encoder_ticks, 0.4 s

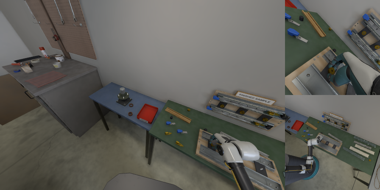R joints -4 33 106 25 -64 15, 436 -389 39, 0 0 -100, 100 -8 0, 15, tips 15 31 124, 25 61 125, 6 61 125, -10 41 57, -22 41 51. Torso joints 445. Base. Camera 74 12 698, 75 16 -64, 20 -98 0
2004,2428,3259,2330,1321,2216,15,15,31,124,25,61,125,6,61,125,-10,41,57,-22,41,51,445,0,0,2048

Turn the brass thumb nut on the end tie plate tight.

2031,2329,3251,2113,1238,2413,0,18,57,113,22,48,120,5,49,119,-10,42,56,-22,42,51,445,0,0,2048
